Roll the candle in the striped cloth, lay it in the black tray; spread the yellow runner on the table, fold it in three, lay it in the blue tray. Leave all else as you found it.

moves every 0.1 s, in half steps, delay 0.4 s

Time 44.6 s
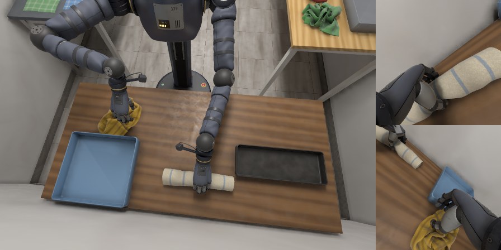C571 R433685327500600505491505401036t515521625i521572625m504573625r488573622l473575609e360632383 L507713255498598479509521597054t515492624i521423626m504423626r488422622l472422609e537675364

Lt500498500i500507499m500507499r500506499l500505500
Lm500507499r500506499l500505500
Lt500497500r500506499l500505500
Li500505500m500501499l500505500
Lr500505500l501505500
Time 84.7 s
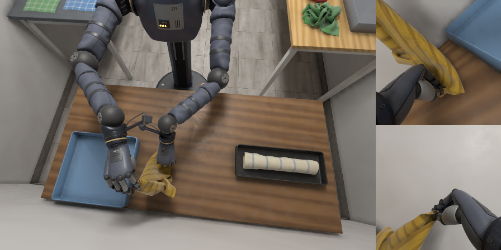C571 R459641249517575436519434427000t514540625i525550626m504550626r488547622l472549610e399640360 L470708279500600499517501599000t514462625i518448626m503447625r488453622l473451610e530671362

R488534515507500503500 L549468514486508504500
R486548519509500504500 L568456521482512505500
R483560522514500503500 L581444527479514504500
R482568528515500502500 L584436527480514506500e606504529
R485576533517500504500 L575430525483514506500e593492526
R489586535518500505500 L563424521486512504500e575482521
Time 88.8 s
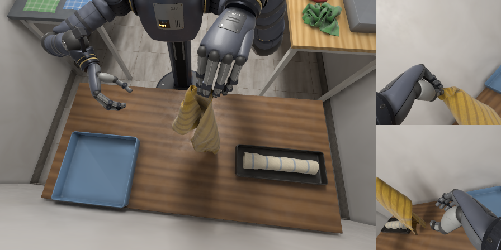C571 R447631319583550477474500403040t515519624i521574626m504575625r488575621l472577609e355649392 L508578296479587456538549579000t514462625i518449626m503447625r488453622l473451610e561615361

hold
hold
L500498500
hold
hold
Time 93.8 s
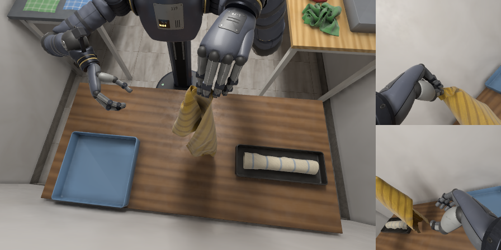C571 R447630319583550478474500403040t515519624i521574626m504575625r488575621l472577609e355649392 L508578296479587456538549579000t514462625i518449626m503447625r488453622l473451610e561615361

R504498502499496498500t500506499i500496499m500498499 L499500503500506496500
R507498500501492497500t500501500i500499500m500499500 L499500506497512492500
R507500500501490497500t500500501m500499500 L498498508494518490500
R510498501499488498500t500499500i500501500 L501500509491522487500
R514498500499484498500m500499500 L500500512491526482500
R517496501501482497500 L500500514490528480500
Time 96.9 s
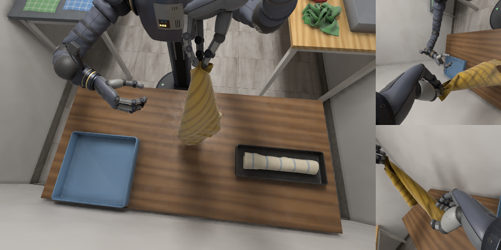C571 R461628321587542526529500404036t515522624i521572625m504572625r488573621l472575609e366654380 L507578313482576438583477449000t514461625i518449626m503447625r488453622l473451610e557596367

L499500506496512490500
L500498504498508494500e498490508
L501500502499504498500
hold
L500500500
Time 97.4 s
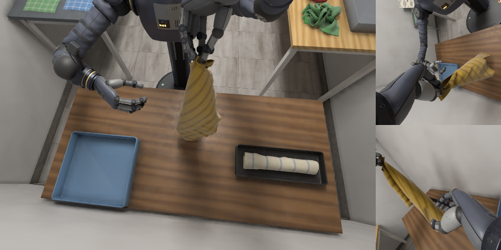C571 R461628321587542526529500404036t515522624i521572625m504572625r488573621l472575609e366654380 L507578316481575436567463436000t514461625i518449626m503447625r488453622l473451610e556590370

L500498500500500500500
hold
hold
hold
hold
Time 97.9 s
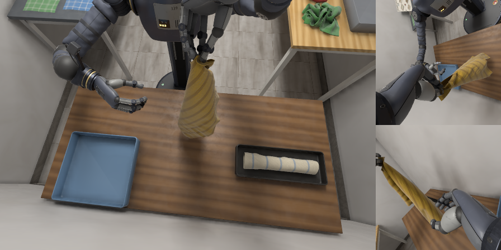C571 R461628321587542526529500404036t515522624i521572625m504572625r488573621l472575609e366654381 L507578316480574436566462435000t514461625i518449626m503447625r488453622l473451610e557589371

hold
hold
hold
hold
hold
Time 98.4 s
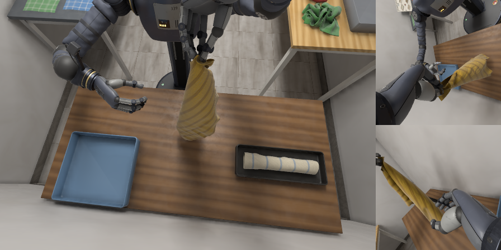C571 R461628321587542526529500404036t515522624i521572625m504572625r488573621l472575609e366654381 L507578316480574436566462435000t514461625i518449626m503447625r488453622l473451610e557589371

hold
hold
hold
hold
hold
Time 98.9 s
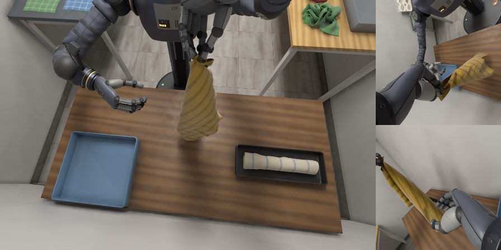C571 R461628321587542526529500404036t515522624i521572625m504572625r488573621l472575609e366654381 L507578316480574436566462435000t514461625i518449626m503447625r488453622l473451610e557589371

hold
hold
hold
hold
hold
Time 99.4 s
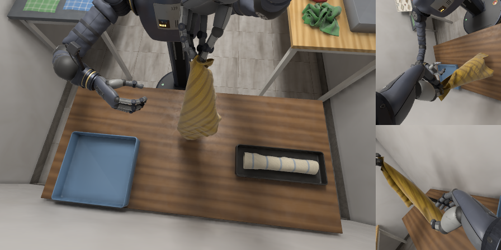C571 R461628321587542526529500404036t515522624i521572625m504572625r488573621l472575609e366654381 L507578316480574436566462435000t514461625i518449626m503447625r488453622l473451610e557589371

hold
hold
hold
hold
hold
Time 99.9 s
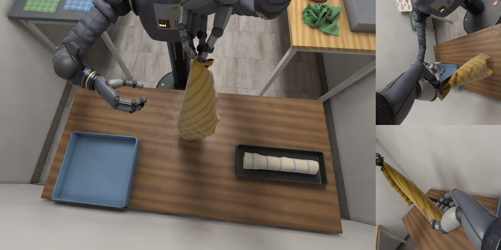C571 R461628321587542526529500404036t515522624i521572625m504572625r488573621l472575609e366654381 L507578316480574436566462435000t514461625i518449626m503447625r488453622l473451610e557589371

hold
hold
hold
hold
hold
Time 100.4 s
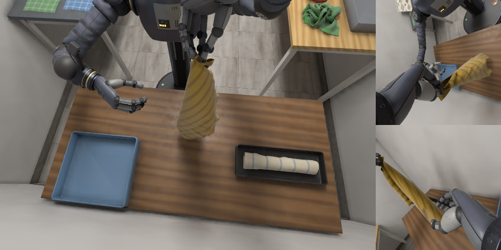C571 R461628321587542526529500404036t515522624i521572625m504572625r488573621l472575609e366654381 L507578316480574436566462435000t514461625i518449626m503447625r488453622l473451610e557589371

hold
hold
hold
hold
hold
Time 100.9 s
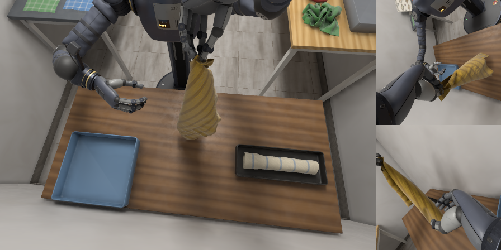C571 R461628321587542526529500404036t515522624i521572625m504572625r488573621l472575609e366654381 L507578316480574436566462435000t514461625i518449626m503447625r488453622l473451610e557589371

hold
hold
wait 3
Re490486504
Re479462508
Re470450517
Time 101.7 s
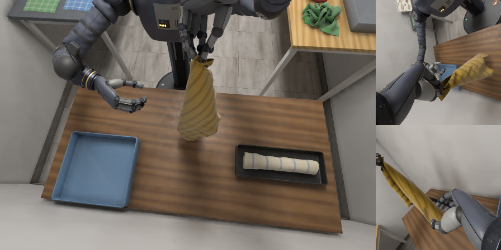C571 R461628321587542526529500404036t515522624i521572625m504572625r488573621l472575609e366654381 L507578316480574436566462435000t514461625i518449626m503447625r488453622l473451610e557589371

Re471446518
Re478444514
Re479446516
Re484448512
R500498500e490450514
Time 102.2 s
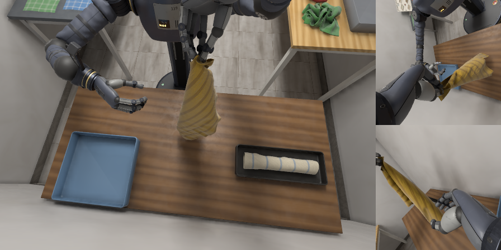C571 R461628321587542526529500404036t515522624i521572625m504572625r488573621l472575609e361645383 L507578316480574436566462435000t514461625i518449626m503447625r488453622l473451610e557589371

Re490454514
Re495452510
Re494452513
Re498454511
Re501456509
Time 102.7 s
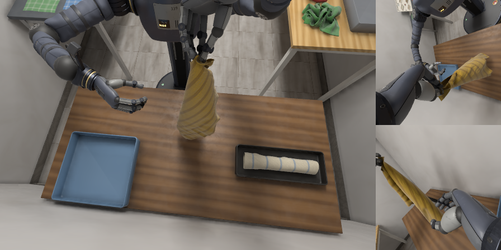C571 R461628321587542526529500404036t515522624i521572625m504572625r488573621l472575609e357631387 L507578316480574436566462435000t514461625i518449626m503447625r488453622l473451610e557589371

Re503460508
R502500503501502497500r500496500l500496500e501470509
R506504506501504494500t500506500i500497500m500498500e497492507
R514508510501508490500t500502500m500497500r500498500e493506507
R524514515502512485500t500504500m500498500r500499500
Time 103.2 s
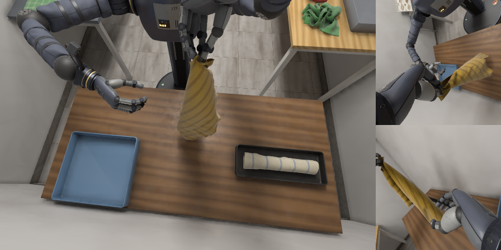C571 R461628321587542526529500404036t515522624i521572625m504572625r488573621l472575609e357619389 L507578316480574436566462435000t514461625i518449626m503447625r488453622l473451610e557589371

R531518523502516477500t501511498i500494499m500496499
R537520529502518473500t500502500i500499500m500499500
R541522531503520472500t500507498i500496499m500497499
R543522530505520471500t499494501i500502500m500500501
R542522528504520469500e521488477
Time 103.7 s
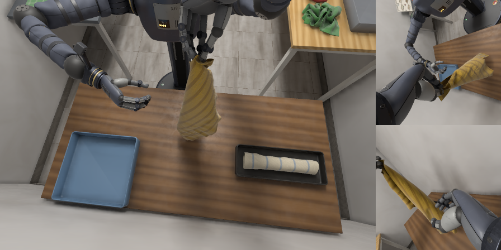C571 R466630324593531519520498402026t515528624i521568625m504569625r488569621l472571609e355619391 L507578316480574436566462435000t514461625i518449626m503447625r488453622l473451610e557589371

R541522526502520470500i500502501e530504465
R543522523501522471500e540516451
R548522519501522471500e551530439
R555522515499520472500
R559520510496520472500
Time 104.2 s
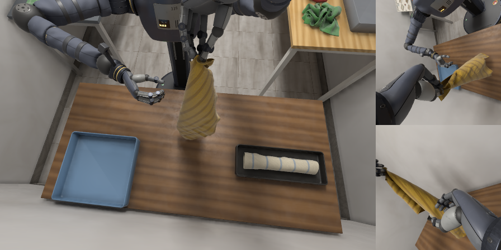C571 R477635331600503501501498400027t515526624i521568625m504568626r488569621l472571609e360616387 L507578316480574436566462435000t514461625i518449626m503447625r488453622l473451610e556589371

R558520506495520470500
R560520505495522470500
R559516503494520473500
R557514499496518474500
R554508496495516477500
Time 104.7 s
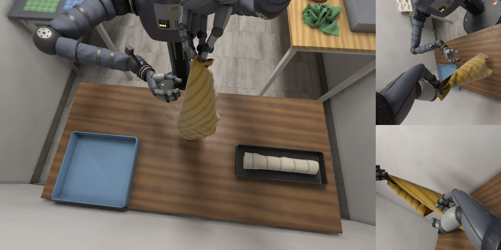C571 R492640334596477483482499402028t515525624i521568625m504568626r488569621l472571609e378629369 L507578316480574436566462435000t514461625i518449626m503447625r488453622l473451610e556589371

R554504492495514482500
R549500488497512488500
R542498488496510490500
R531498490497506492500e549508495
R522498493497504495500e531504497 L498500501
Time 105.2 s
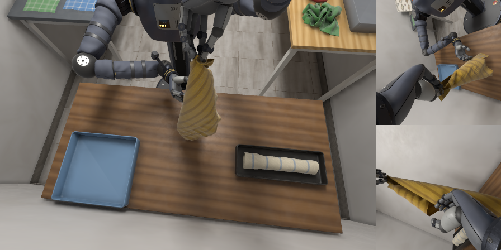C571 R507642333584456470466500406028t515525624i521568625m504568626r488569621l472571609e402646359 L507578316480574436566462435000t514461625i518449626m503447625r488453622l473451610e556589371

R512500497499502498500
hold
hold
hold
R500498500
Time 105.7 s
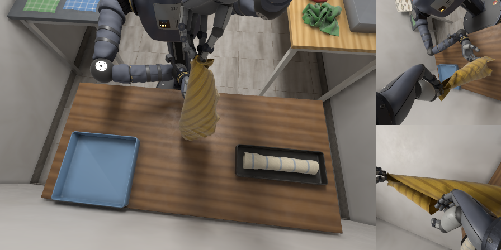C571 R514642330580450466461500408028t515525624i521568625m504568626r488569621l472571609e414649358 L507578316480574436566462435000t514461625i518449626m503447625r488453622l473451610e557590371

hold
hold
hold
hold
hold
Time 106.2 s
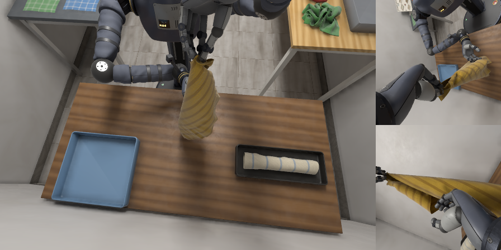C571 R514642330580450466461500408028t515525624i521568625m504568626r488569621l472571609e414649358 L507578316480574436566462435000t514461625i518449626m503447625r488453622l473451610e557590371

hold
hold
hold
hold
hold
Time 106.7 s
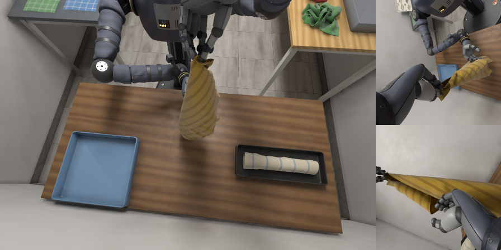C571 R514642330580450466461500408028t515525624i521568625m504568626r488569621l472571609e414649358 L507578316480574436566462435000t514461625i518449626m503447625r488453622l473451610e557590371

hold
hold
R508498497497506495500
R517496494496510490500
R527490490494514487500
R530482488493516485500
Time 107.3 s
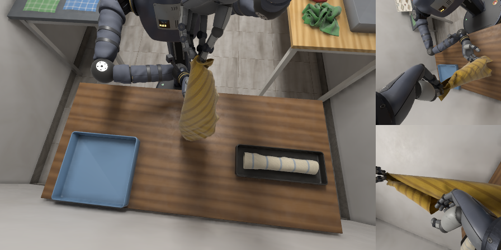C571 R514642330580450466461500408028t515525624i521568625m504568626r488569621l472571609e414649358 L507578316480574436566462435000t514461625i518449626m503447625r488453622l473451610e556590371

R525472491495512489500e541516505
R515464493497506495500e518516505
R505468497e502514503
R502476499e499510503
hold
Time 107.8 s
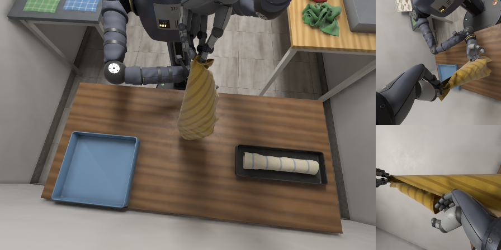C571 R521638328570440460451500413028t515525624i521568625m504568626r488569621l472571609e426654359 L508578316480574436566462435000t514461625i518449626m503447625r488453622l473451610e557589371

hold
R500500500
hold
hold
hold
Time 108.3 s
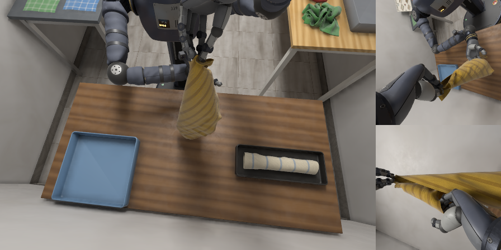C571 R521632327569440460450500414028t515525624i521568625m504568626r488569621l472571609e426656360 L507578316480574436566462435000t514461625i518449626m503447625r488453622l473451610e557589371

hold
hold
hold
hold
hold
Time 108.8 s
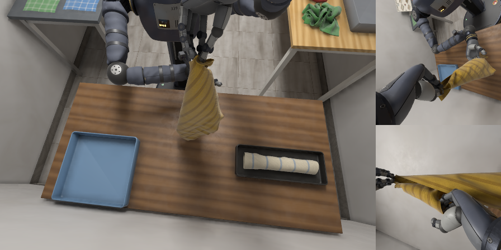C571 R521632327569440460450500413028t515525624i521568625m504568626r488569621l472571609e426656360 L507578316480574436566462435000t514461625i518449626m503447625r488453622l473451610e557589371

hold
hold
hold
hold
hold
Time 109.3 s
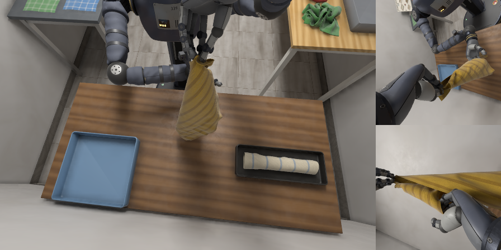C571 R521632327569440460450500413028t515525624i521568625m504568626r488569621l472571609e426656360 L507578316480574436566462435000t514461625i518449626m503447625r488453622l473451610e557589371

hold
hold
hold
hold
hold
hold
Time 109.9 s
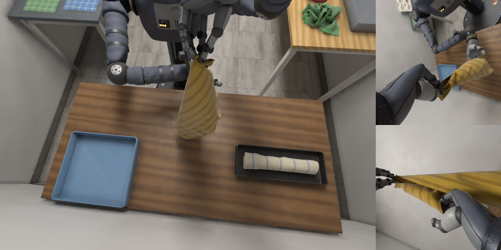C571 R521632327569440460450500413028t515525624i521568625m504568626r488569621l472571609e426656360 L507578316480574436566462435000t514461625i518449626m503447625r488453622l473451610e557589371

hold
hold
hold
hold
hold
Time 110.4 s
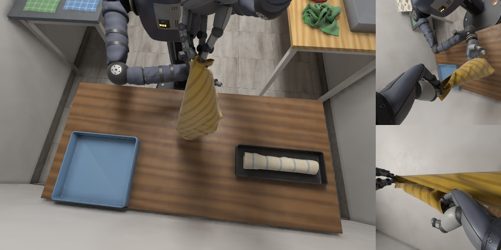C571 R521632327569440460450500413028t515525624i521568625m504568626r488569621l472571609e426656360 L507578316480574436566462435000t514461625i518449626m503447625r488453622l473451610e557589371

hold
R499498506501498502500
R498498511501496502500
R494496520501492502500
R491494527502486503500
R488492529502482503500
R483490530502480506500
R478490528503478508500
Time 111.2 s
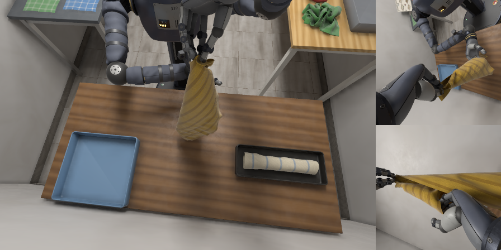C571 R521632328570441461452500412028t515525624i521568625m504568626r488569621l472571609e424655359 L507578316480574436566462435000t514461625i518449626m503447625r488453622l473451610e557589371

R476490525503476508500
R472492523501476509500
R470492519501476509500
R469494515503476508500
R467494512500476507500
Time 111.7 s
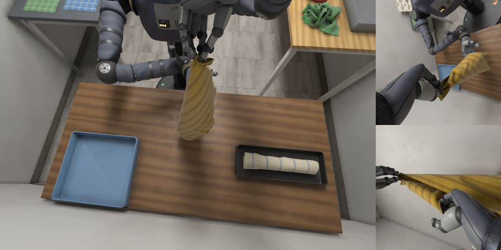C571 R517630337579445473468500405028t515525624i521568625m504568626r488569621l472571609e411651359 L507578316480574436566462435000t514461625i518449626m503447625r488453622l473451610e557589371

R469496508500478507500
R472498504502480506500
R478498502500486504500
R486498504499492503500
R494498502498496501500
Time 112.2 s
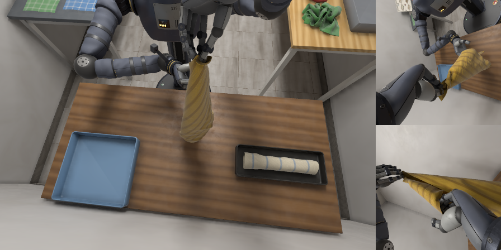C571 R509629342587452491490500400028t515525624i521568625m504568626r488569621l472571609e393644362 L507578316480574436566462435000t514461625i518449626m503447625r488453622l473451610e557589371

hold
hold
R500500500
hold
hold
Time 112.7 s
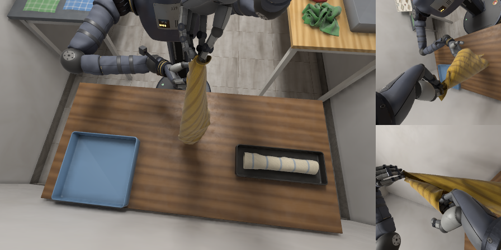C571 R505628343589455500500500400028t515525624i521568625m504568626r488569621l472571609e387642364 L507578316480574436566462435000t514461625i518449626m503447625r488453622l473451610e557589371

hold
hold
hold
hold
hold
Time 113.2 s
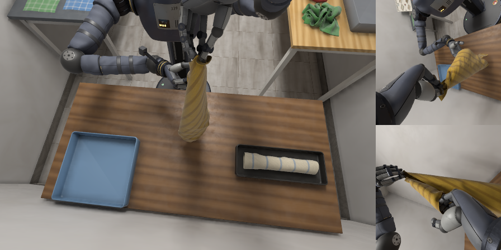C571 R505628343589455500500500400028t515525624i521568625m504568626r488569621l472571609e387642364 L507578316480574436566462435000t514461625i518449626m503447625r488453622l473451610e557589371

hold
hold
hold
hold
hold
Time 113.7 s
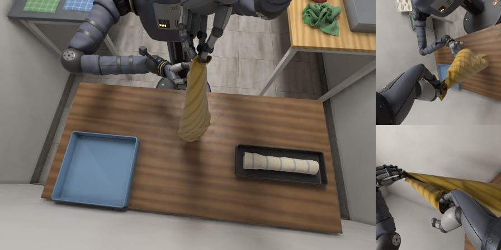C571 R505628343589455500500500400028t515525624i521568625m504568626r488569621l472571609e387642364 L507578316480574436566462435000t514461625i518449626m503447625r488453622l473451610e557589371

hold
hold
hold
hold
hold
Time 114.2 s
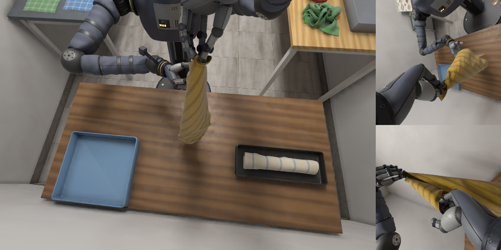C571 R505628343589455500500500400028t515525624i521568625m504568626r488569621l472571609e387642364 L507578316480574436566462435000t514461625i518449626m503447625r488453622l473451610e557589371

hold
hold
hold
hold
hold
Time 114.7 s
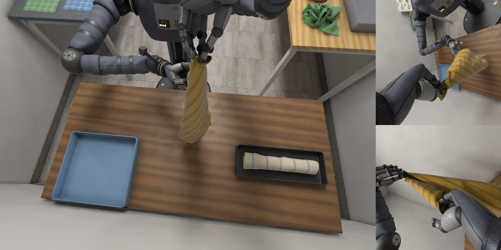C571 R505628343589455500500500400028t515525624i521568625m504568626r488569621l472571609e387642364 L507578316480574436566462435000t514461625i518449626m503447625r488453622l473451610e557589371

hold
hold
hold
hold
hold
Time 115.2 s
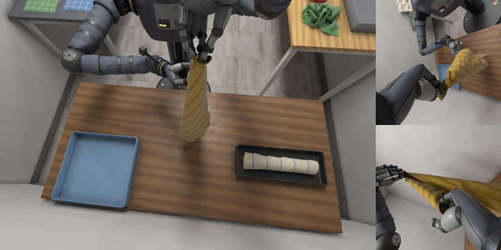C571 R505628343589455500500500400028t515525624i521568625m504568626r488569621l472571609e387642364 L507578316480574436566462435000t514461625i518449626m503447625r488453622l473451610e557589371

hold
hold
hold
hold
hold
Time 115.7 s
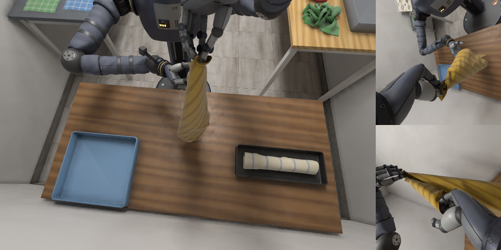C571 R505628343589455500500500400028t515525624i521568625m504568626r488569621l472571609e387642364 L507578316480574436566462435000t514461625i518449626m503447625r488453622l473451610e557589371

hold
hold
hold
hold
hold
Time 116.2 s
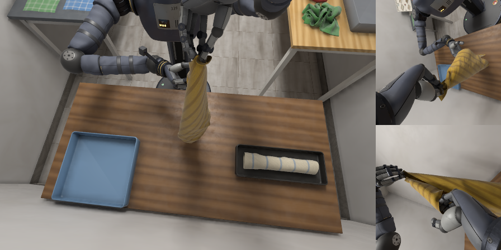C571 R505628343589455500500500400028t515525624i521568625m504568626r488569621l472571609e387642364 L507578316480574436566462435000t514461625i518449626m503447625r488453622l473451610e557589371

hold
hold
hold
hold
hold
hold
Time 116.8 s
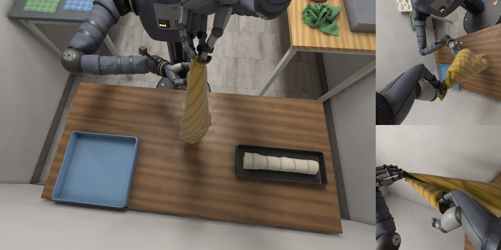C571 R505628343589455500500500400028t515525624i521568625m504568626r488569621l472571609e387642364 L507578316480574436566462435000t514461625i518449626m503447625r488453622l473451610e557589371

hold
hold
hold
hold
hold
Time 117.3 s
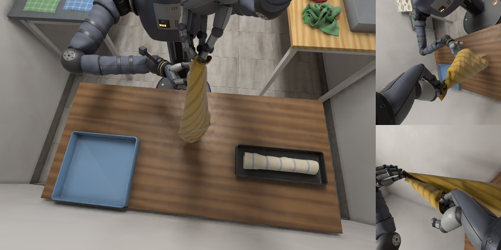C571 R505628343589455500500500400028t515525624i521568625m504568626r488569621l472571609e387642364 L507578316480574436566462435000t514461625i518449626m503447625r488453622l473451610e557589371

hold
hold
R502498499501500497500t500505500i500495500m500494500r500496500l500495500
R502498496500498496500
R504498495501498494500i500495500m500494499r500496500l500495500
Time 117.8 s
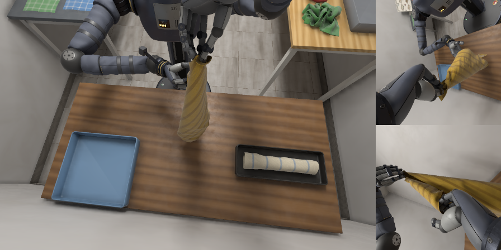C571 R505628343589455500500500400028t515525624i521568625m504568626r488569621l472571609e387642364 L507578316480574436566462435000t514461625i518449626m503447625r488453622l473451610e557589371

R506496494500498493500t500504500i500495500m500494499r500496500l500495500
R507494493499496491500i500495500m500495500r500496500l500495500
R506496491501496490500t500503500i500494500m500495500r500496500l501495500
R506496494500498493500t500504500i500494500m500495500r500496500l501495500
R502496496500498496500t500504500i500494500m500495500r500496500l500495500
R502498499t500504500i500494500m500495500r500495500l500495500e503496498
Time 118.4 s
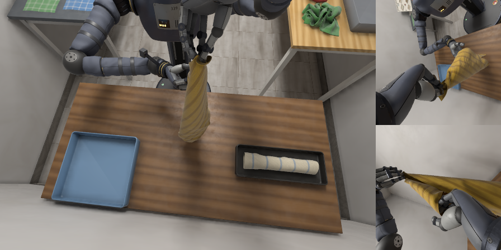C571 R506627341587450501501500400014t515531624i521561626m504559625r488563621l472564609e389644364 L507578316480574436566462435000t514461625i518449626m503447625r488453622l473451610e557589371

R500500500t500504500i500494499m500495500r500495500l500495500
Rt500504500i500493498m500495500r500495500l500495500
R501500502t500505500m500495500r500495500l500495500
R508498502500498500500t500506500r500495500l500495500
R517498501500496500500t501504499i500497499m500498499r500494500
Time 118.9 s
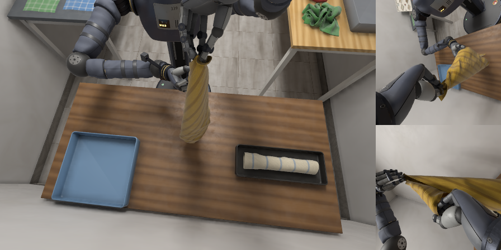C571 R507627340584446503503500400001t515537624i521553626m504552625r488556621l472556609e390645363 L507578316480574436566462435000t514461625i518449626m503447625r488453622l473451610e556590371

R533496500500494500500t501510497i500494498m500496498
R545494500501490502500t501514495i499491497m501495497r500498500
R551492498499488503500t502516495
R553492494499486503500
R552494488499486503500i499491497
